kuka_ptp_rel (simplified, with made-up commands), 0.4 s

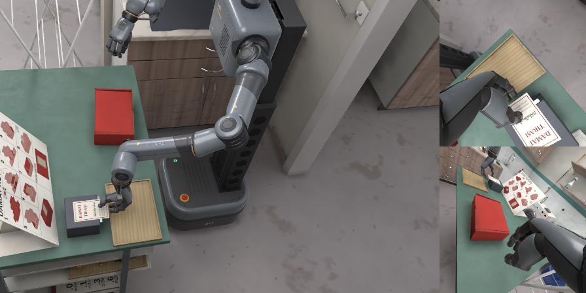R joints 19 84 -46 136 50 -34 22, 463 -173 177, 7 7 -100, 70 71 10, 16, tips 17 30 124, 25 63 125, 6 63 125, -14 63 121. L joints 49 74 -72 83 86 -60 -162, 597 474 86, 66 -2 -75, 75 -1 66, 34, tips 17 -22 124, 26 -72 125, 6 -72 125, -15 -72 121. Torso joints 801. Base. Camera 714 1263 1580, -31 -52 -79, -95 25 20

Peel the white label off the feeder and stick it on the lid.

R: PTP_REL {A1 -0.25, A2 0.20, A3 0.15, A4 0.30, A5 -0.32, A6 0.04, A7 0.29}
R: GRIP(16.1)
L: PTP_REL {A1 0.07, A2 -1.63, A3 0.10, A4 -2.09, A5 -0.62, A6 1.05, A7 -0.40}
L: GRIP(33.2)
